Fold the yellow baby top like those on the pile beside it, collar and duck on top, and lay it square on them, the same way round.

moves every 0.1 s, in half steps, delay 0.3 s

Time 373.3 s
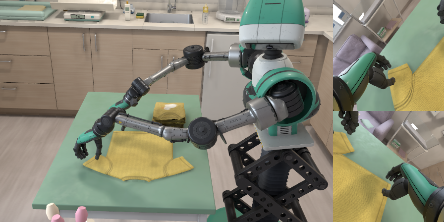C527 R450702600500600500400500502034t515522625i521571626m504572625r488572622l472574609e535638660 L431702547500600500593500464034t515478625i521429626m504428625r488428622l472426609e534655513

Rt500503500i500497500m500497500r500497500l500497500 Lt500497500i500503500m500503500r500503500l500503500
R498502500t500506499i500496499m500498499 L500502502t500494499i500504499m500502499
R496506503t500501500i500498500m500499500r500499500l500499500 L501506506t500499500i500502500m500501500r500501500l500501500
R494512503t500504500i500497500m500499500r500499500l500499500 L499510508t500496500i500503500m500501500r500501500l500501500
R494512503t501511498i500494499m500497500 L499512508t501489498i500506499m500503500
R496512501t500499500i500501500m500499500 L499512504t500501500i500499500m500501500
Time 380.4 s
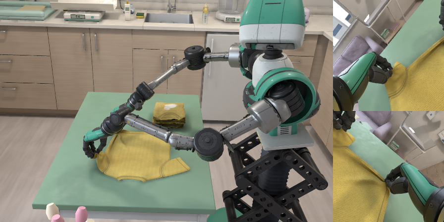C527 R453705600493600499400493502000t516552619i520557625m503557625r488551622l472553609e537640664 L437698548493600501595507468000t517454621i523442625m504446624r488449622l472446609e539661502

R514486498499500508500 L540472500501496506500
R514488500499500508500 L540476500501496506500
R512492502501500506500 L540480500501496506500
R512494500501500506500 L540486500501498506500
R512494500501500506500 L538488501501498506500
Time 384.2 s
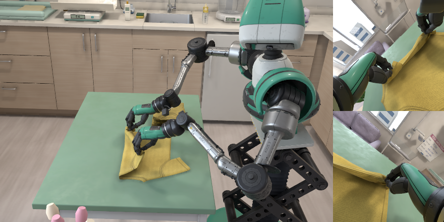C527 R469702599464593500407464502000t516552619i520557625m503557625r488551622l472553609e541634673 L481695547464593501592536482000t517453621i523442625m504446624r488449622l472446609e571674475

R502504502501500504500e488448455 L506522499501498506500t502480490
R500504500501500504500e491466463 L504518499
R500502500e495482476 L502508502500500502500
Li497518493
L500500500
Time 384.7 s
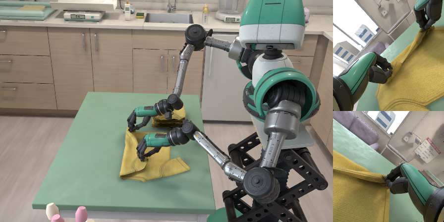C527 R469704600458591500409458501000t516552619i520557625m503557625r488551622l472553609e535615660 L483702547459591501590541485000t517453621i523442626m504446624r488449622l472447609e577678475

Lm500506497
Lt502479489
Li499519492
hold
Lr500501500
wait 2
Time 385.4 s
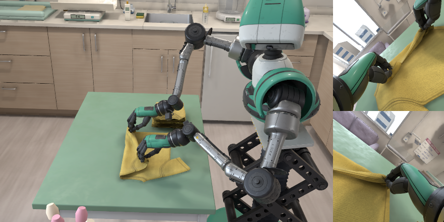C527 R469704600458591500409458501000t516552619i520557625m503557625r488551622l472553609e535614659 L483703547458591501590541484000t517453621i522442626m504446624r488450622l472447609e578678475

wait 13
R500498500 L496496501
R498498500 L490490499
R496496501 L486488500
L484488500
R496498501 L480490501
R496498501 L478492499
R494498501 L480496499
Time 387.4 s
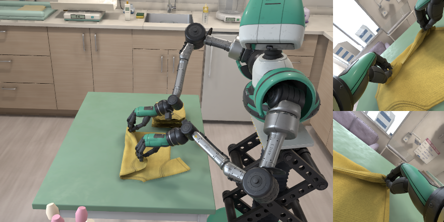C527 R469703600458591500409458501000t516552619i520557625m503557625r488551622l472553609e535613659 L481701547458591501590541484000t517453621i522442626m504446624r488450622l472447609e575677476

R494498501e501510508 L480498501
R496500501 L482504500
R496502501 L486506500
R496504501 L490510499
R496502501 L492510499
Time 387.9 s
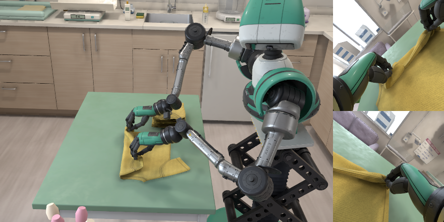C527 R468703600458591500409458501000t516552619i520557625m503557625r488551622l472553609e535615660 L475700547458591501590541484000t517453621i522442626m504446624r488450622l472447609e572678478

R496502501 L494510501
L496508501
R498500500 L498506500
hold
L502500500
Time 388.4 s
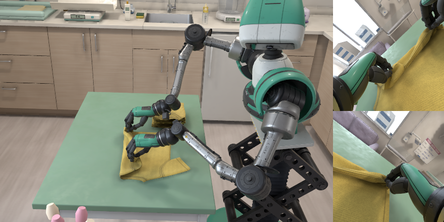C527 R466704600458591500409458501000t516552619i520557625m503557625r488551622l472553609e535615659 L473703547458591501590541484000t517453621i522442626m504446624r488450622l472447609e572678479

hold
hold
hold
hold
hold
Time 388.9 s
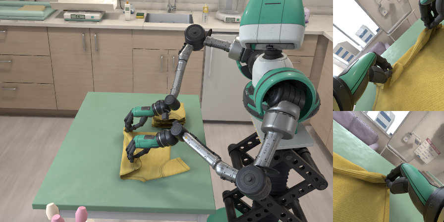C527 R466704600458591500409458501000t516552619i521557625m503557625r488551622l472553609e535615659 L473703547458591501590541484000t517453621i522442626m504446624r488450622l472447609e572678479

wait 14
L500498500
R500498500500500498500 L496488501500500498500
R500496500 L492476501499500496500
R498494500500500498500 L490468499501500494500
R498494500500500498500e503502510 L486464500501500492500
R496492501500500498500e504506514 L482462500499500490500
R494492501499500496500e504506514 L476464499499500490500
R494494501e503500510 L472468500501500490500
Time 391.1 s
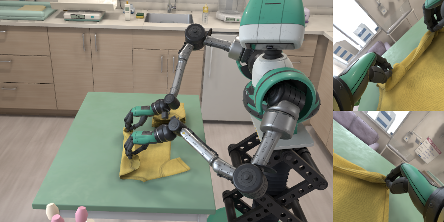C527 R466703600459591500409459501000t516552619i521557625m503557625r488551622l472553609e535615660 L471697547462593501591537485000t517453621i522442626m504446624r488450622l472447609e568676480

R494492499499500496500e503494504 L468470500501500490500
R494492499e500496498 L468476500501500490500
R494492501501500496500 L466482501501500490500
R492494501 L465488499498500488500
R492494499499500496500 L465490499499500490500
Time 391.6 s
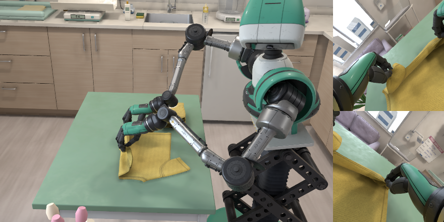C527 R464701600462593500407462501000t516552619i521557625m503557625r488551622l472553609e536615662 L463689547471596501595528484000t517453621i522442626m504446624r488450622l472447609e558672484

R494496499 L470498500501500492500e474482518
R494496501500500498500e501510506 L474502500501500492500
R496496501500500498500e502516512 L478502499499500494500
R496500503e501514510 L482504500499498496500
R496498501e501506504 L490502499500500498500
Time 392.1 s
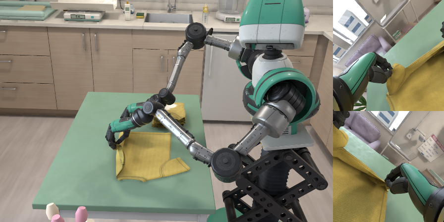C527 R462700600465594500406465501000t516552619i521557625m503557625r488551622l472553609e536615662 L455688547481598501597519484000t517453621i522442626m504446624r488450622l472447609e550668490

R498498498500500500500e500502500
Re500502500
R502498500 L500498500
hold
hold
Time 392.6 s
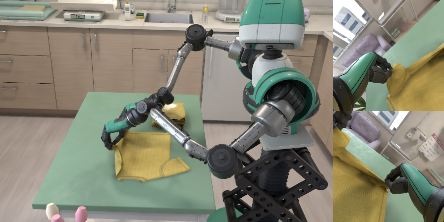C527 R462700600466594500406466502000t516552619i521557625m503557625r488551622l472553609e536616663 L453689547483599500597517484000t517453621i522442626m504446624r488450622l472447609e548668491

hold
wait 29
L494504499
L486508500
L480514499
L478518499
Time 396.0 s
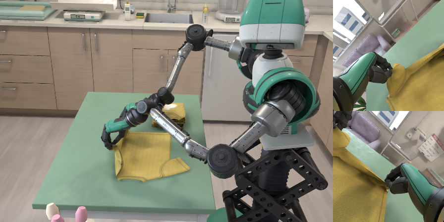C527 R462700600466594500406466502000t516552619i521557625m503557625r488551622l472553609e536617663 L452689547483599500597517484000t517453621i522442626m504446624r488450622l472447609e548667492

L480520499
L482520498
L486520498
L492516499
L502506500500500502500
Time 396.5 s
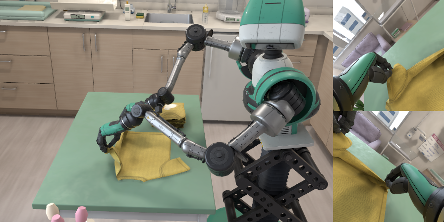C527 R462700600466594500406466502000t516552619i521557625m503557625r488551622l472553609e536617663 L447693547483599500597517484000t517453621i522442626m504446624r488450622l472447609e547668495

R502500500 L510496501501500504500
R504500499 L518490500501498506500
L524490501501498506500
R504498501 L526490500499500506500
R506500501500500502500 L530492500499500506500
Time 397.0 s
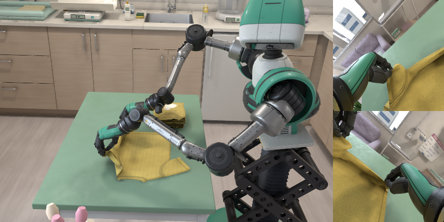C527 R462700600466594500406466502000t516552619i521557625m503557625r488551622l472553609e536617663 L446696547482598501597518484000t517453621i522442626m504446624r488450622l472447609e547668495

R506500501 L534492499499500508500
R508502501 L536494501501500508500
R508502499 L538498501501500508500
R508502499500500502500 L540500500501500508500
R508502499 L540504500499500508500
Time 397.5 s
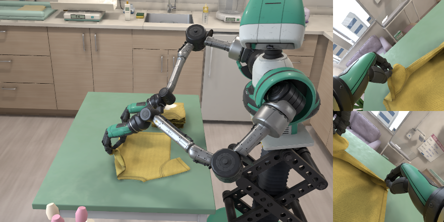C527 R463700600465594500406465501000t516552619i521557625m503557625r488551622l472553609e536617664 L454693547474597500596525485000t517453621i522442626m504446624r488450622l472447609e554672488

R508504501 L538508501499500508500
R508506501 L536514501499502508500e529506478
R508506501 L534516499501500508500
R508506499500500502500 L530520500501500506500
R508506499 L524522501499500506500
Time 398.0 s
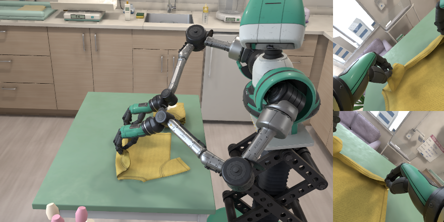C527 R465701600464593500407464501000t516552619i521557625m503557625r488551622l472553609e536618664 L464694547467594500593533485000t517453621i522442626m504446624r488450622l472447609e563675482

R506508499 L520524501499500506500
R504508501 L518522500501500506500
R502506502 L514522500501500506500
R502504500 L510520501
L506512501500500502500
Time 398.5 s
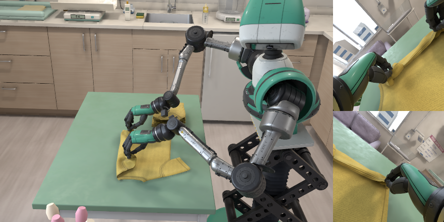C527 R467703600463593500407463501000t516552619i521557625m503557625r488551622l472553609e536619664 L471700547461592500591539485000t517453621i522442626m504446624r488450622l472447609e570677479

hold
R500500500
hold
hold
hold
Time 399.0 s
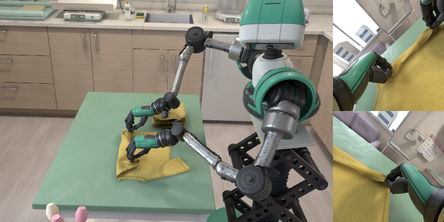C527 R467704600463593500407463501000t516552619i521557625m503557625r488551622l472553609e536619664 L473703547458591501590541485000t517453621i522442626m504446624r488450622l472447609e572678479

R506500499 L502500500
R510500501 L506500499
R512500500 L508502497
R512500500 L510502499
R510500501t501507497i500488495m501494497r500502500l500502500 L508500499t501487494i498514495m500504499r500498500l500498500
R506498501t500493503i500496498m501499499r500506500l500506500 L506498499t499501500i499506498m500499500r500494500l500495500
R506498499t499482505i500503500m501503500r500507499l500508500 L506498499t499513503i499498499m500493501r500493500l500492500
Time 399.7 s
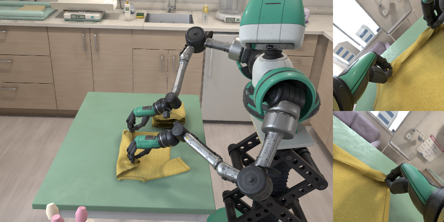C527 R470704600463593500407463501000t516552619i521557625m503557625r488551622l472553609e536620665 L474704546458591501590541485000t517453621i522442626m504446624r488450622l472447609e573678479

R506498499t499481506i499502500r500506500 L506498501t499512503i500500499m500495501r500494500l500494500
R506498499t500482504i500505501m500506501r500507500l500507500 L506498501t499516503i500494500m500492501r500492500l500493500
R506498499t500493501i500503500m500503500r500504500l500503500 L506498501t499506501i500497500m500497500r500495500l500496500
R506498501t500495500i500505500m500505500r500505500l500505500 L506498499t500505500i500495500m500495500r500493500l500494500
R506498501t500499500i500502500m500501500r500502500l500501500 L506498499t500501500i500498500m500498500r500497500l500497500
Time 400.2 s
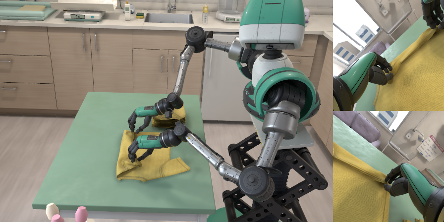C527 R471704600463593500407463501012t515533624i521560625m504560625r488560621l472563609e537619665 L476703546458591501590541485011t515466624i521440625m504440625r488441621l472439609e574678478

Rt500496500i500505500m500505500r500505500l500505500 L506500499t500504500i500495500m500495500r500495500l500495500
R504498499t500498500i500502500m500502500r500502500l501502500 L506500499t500502500i500498500m500498500r500498500l500498500
R506498499t500495500i500505500m500505500r500505500l501505500 L506498501t500505500i500495500m500495500r500495500l500495500
R506498501 L506498501
Rl500503500
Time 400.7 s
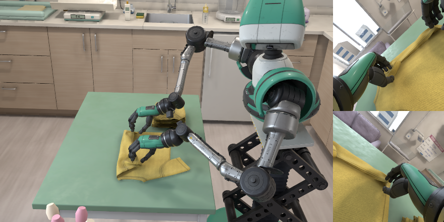C527 R473704600463593500407463501023t515528625i521566625m504566625r488567621l472568609e537619666 L477703546458591501590541485023t515472625i521434625m504434625r488433621l472432609e575678477

Rt500499500
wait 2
R504494499i500499500r500499500l500499500 L495492497499502494500t500505500i500495500m500495500r500495500l500495500
R506488499500500498500 L491486493498506488500t500508500i500492500m500492500r500492500l500492500
R508484499499500496500 L485480492500508482500
R510484499499500494500 L483480492499508478500
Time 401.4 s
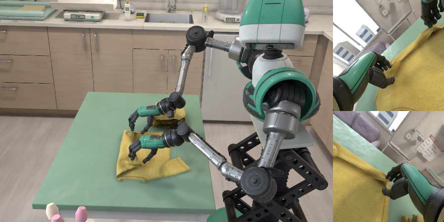C527 R473704600463593500407463501030t515524624i521569625m504569625r488570621l473572609e537619666 L478703546459591501590541485030t515476625i521430625m504430625r488430622l472428609e575678477

R512484500501500494500 L479484493498510474500
R512484500501500494500 L479488495498512472500
R516482500499500494500 L479492497498512472500
R520482499499500494500 L480496499500512470500e454476514
R522482501501500492500 L482502498500512470500
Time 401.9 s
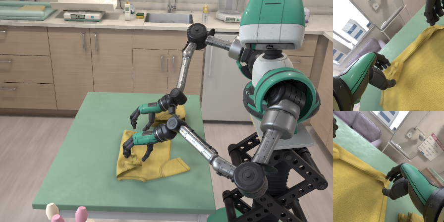C527 R476700600467594500406467502030t515524624i521568625m504569625r488569621l473571609e538615668 L474699545477597502595523477046t515483625i521423625m504422625r488422622l472420609e565672477

R524484501501500492500 L484506500498510472500
R526484500501500492500 L488512502499510476500
R530486500501500492500 L492514503499510478500
R530488498501500490500 L496514501499508480500
R532490498499500490500e506486503 L498512502500506484500
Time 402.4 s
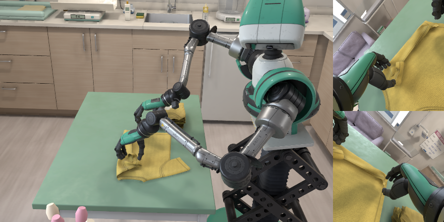C527 R482696600473596500404473502030t515524624i521568625m504569625r488569621l473571609e541611670 L470700545504600501594497466046t515483625i521423625m504422625r488422622l472420609e554667483

R532492500499500492500e507484505 L505508505
R534494499501500492500 L511502507500500498500
R534496499501500492500 L519500509
R532498498501500490500 L522502511
R530502498501500490500 L524502513
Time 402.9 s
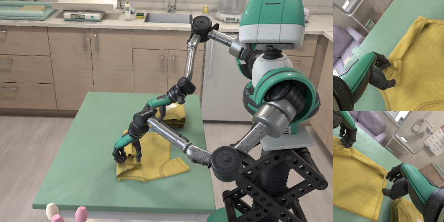C527 R490693599480598500402480502030t515524624i521568625m504569625r488569621l473571609e542608672 L470703545518598500591484461046t515483625i521423625m504422625r488422622l472420609e551666486

R528504498501500492500 L524502515
R526506498499500492500 L528500516
R526506498499500492500 L531500518
R522508499501500492500 L531500518
R518510500501500492500 L531500518
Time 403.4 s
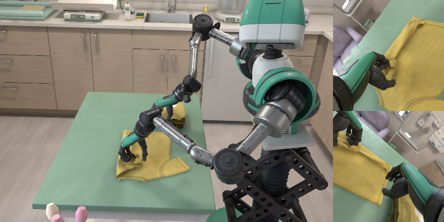C527 R499693599489599500401489502030t515524624i521568625m504569625r488569621l473571609e544607673 L477703549518598500591484461046t515483625i521423625m504422625r488422622l472420609e554668485

R516512498499498492500 L531500518
R514512498499500494500 L531500518
R512510498501500494500 L528498516
R510510499501500494500 L526498513
R506510499 L522500511
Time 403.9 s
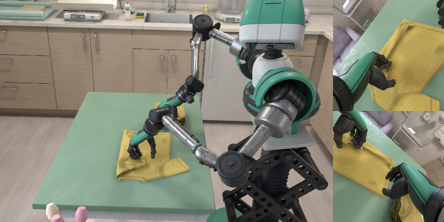C527 R504696598495600499400495501030t515524624i521568625m504569625r488569621l473571609e543608673 L484703553518598500591484461046t515483625i521423625m504422625r488422622l472420609e556669484

R504510499499500496500 L517500510
L509498507
hold
hold
L500500500
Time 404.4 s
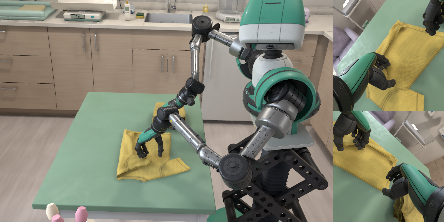C527 R507699598500600500400500502030t515524624i521568625m504569625r488569621l473571609e543609672 L491703556518598500591484461046t515483625i521423625m504422625r488422622l472420609e557671483

R500498500 L500498500
R500486500e505504507 L500486500e503492504
R500468500500500502500e510506517 L500468502500500502500e510482511
R500454502e517500520 L502452502e512472516
R502448502e519496520 L504448499e513468518
R502450502e519496518 L502450500e511468519
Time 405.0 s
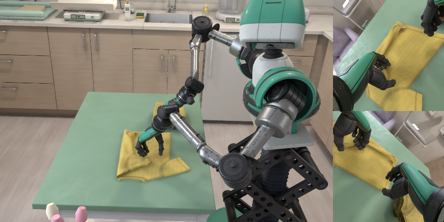C527 R506696598500600500400500502030t515524624i521568625m504569625r488569621l473571609e544609674 L491700557517599500591484461046t515483625i521423625m504422625r488422622l472420609e558669484

R500460500e516496512 L500460500e511470519
R498476500e513502508 L500474500e515472518
R500492500500500498500e509514507 L500492500500500498500e512486514
Re505516505 Le505498509
hold
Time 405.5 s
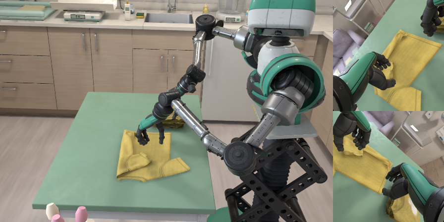C527 R507684598500600500400500501030t515524624i521568625m504569625r488569621l473571609e548608678 L491688556517599500591484461046t515483625i521423625m504422625r488422622l472420609e562661489

hold
R498496500
R500498500t500501500l500499500 L502498498t500496500i500502500m500503500r500503500l500503500
R502502500t500505499i500497500m500499500 L513496494500498502500t500493500i500505500m500505500r500505500l500505500
R502506500t500501500i500499500 L527496488501496504500m500505500r500505500l500505500
